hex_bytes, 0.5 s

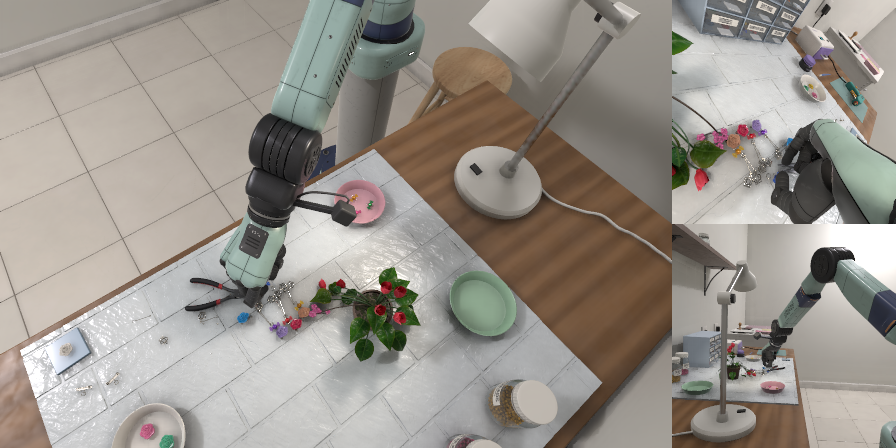R -91 579 203, -1 100 -1, -46 -1 -89, 1, tips 18 35 107, 19 59 108, 6 43 74, -10 40 66, -21 39 60. Camera 606, 3 88 48, 100 -4 0

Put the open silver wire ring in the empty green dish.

8007DE8DE8027FE82DFCC800800800800800800800800800800800800800800800
